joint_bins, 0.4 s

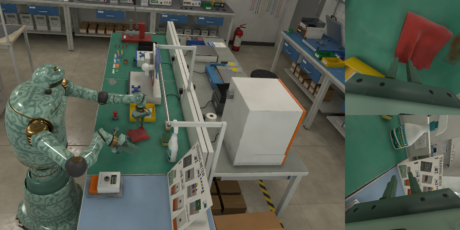R joints 104 52 -103 129 48 -89 30, 578 -198 969, 87 0 -50, 50 -2 87, 30. L joints 70 18 -40 67 99 -134 17, 622 194 846, 0 -7 -100, -88 -47 3, 23. Torso joints 246. Base. Camera 538 -1417 2107, 15 80 -58, 99 -12 9

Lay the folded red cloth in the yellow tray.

128 128 128 128 128 128 128 70 124 129 124 149 137 116 147 52 128 128 128 128
